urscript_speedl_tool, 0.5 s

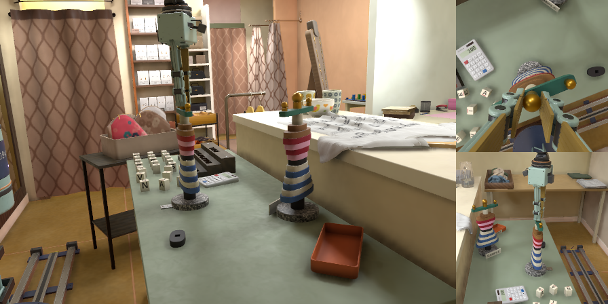R -143 68 1110, 0 100 0, -22 0 -98, 28. Base. Camera 416, -1 22 98, 100 4 0

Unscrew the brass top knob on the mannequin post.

speedl(in_tool([0.000, 0.000, -0.001, 0.00, 0.00, 0.13]), a=5)
rq_move(193)
set_base([0.000, 0.000, 0.000])
